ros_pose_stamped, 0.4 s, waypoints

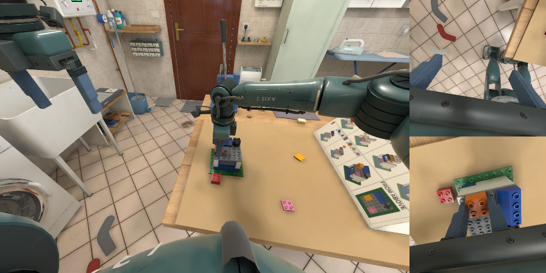R 486 23 102, 1 1 -100, 100 5 1, 30. L 331 328 337, 0 0 -100, 0 -100 0, 110. Base. Camera 110 13 487, 74 12 -66, 16 -99 0
right_pose: {position: {x: 0.4858, y: 0.0230, z: 0.1022}, orientation: {x: -0.688, y: -0.726, z: -0.004, w: 0.000}}
right_gripper: {position: 0.0305}
left_pose: {position: {x: 0.3312, y: 0.3279, z: 0.3366}, orientation: {x: -1.000, y: -0.001, z: -0.002, w: 0.001}}
left_gripper: {position: 0.1100}
base: {forward: 0.0000, left: 0.0000, turn_left: 0.000}

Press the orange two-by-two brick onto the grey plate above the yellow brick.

right_pose: {position: {x: 0.4859, y: 0.0229, z: 0.1032}, orientation: {x: -0.685, y: -0.729, z: -0.004, w: 0.002}}
right_gripper: {position: 0.0455}
left_pose: {position: {x: 0.3333, y: 0.3283, z: 0.3360}, orientation: {x: -1.000, y: -0.001, z: 0.000, w: 0.000}}
base: {forward: 0.0000, left: 0.0001, turn_left: 0.000}
